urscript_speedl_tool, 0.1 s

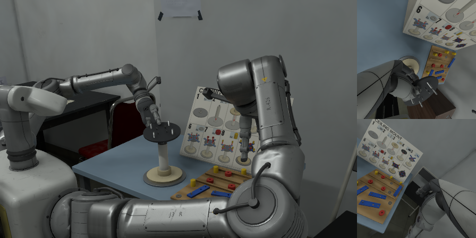R 183 374 861, 0 100 0, 68 0 73, 104, tips 9 -10 133, 25 112 135, 7 113 135, -11 113 131. L -91 418 1226, 29 9 -95, -18 -97 -14, 0, tips 19 -50 132, 25 -68 134, 6 -65 133, -11 -47 60. Base. Camera 611, -1 31 95, 100 5 0

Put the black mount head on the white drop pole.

speedl(in_tool([-0.005, -0.003, 0.000, 0.00, 0.00, 0.00]), a=5) # right
rq_move(0) # right
set_thumb([0.000, 0.000, 0.000]) # right
set_index([0.000, 0.000, 0.000]) # right
set_middle([0.000, 0.000, 0.000]) # right
set_ring([0.000, 0.000, 0.000]) # right
speedl(in_tool([-0.006, -0.035, -0.005, -0.73, 0.14, -0.25]), a=5) # left
rq_move(255) # left
set_thumb([0.000, 0.000, 0.000]) # left
set_index([0.000, 0.000, 0.000]) # left
set_middle([0.000, 0.000, 0.000]) # left
set_ring([0.000, 0.000, 0.000]) # left
set_base([0.000, 0.000, 0.00])
